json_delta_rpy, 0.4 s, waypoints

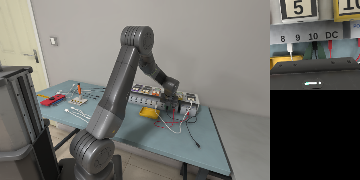R 505 394 38, 17 35 -92, 89 -45 0, 14. Base. Camera 144 -355 505, 15 91 -40, 99 -14 5

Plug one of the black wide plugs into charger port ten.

{"arm": {"position": {"x": 0.0, "y": -0.3, "z": 0.1}, "rotation": {"roll": -0.2, "pitch": 0.0, "yaw": -0.1}, "grip": 0.27}, "base": {"forward": 0.0, "left": -0.1, "turn_left": 0.0}}
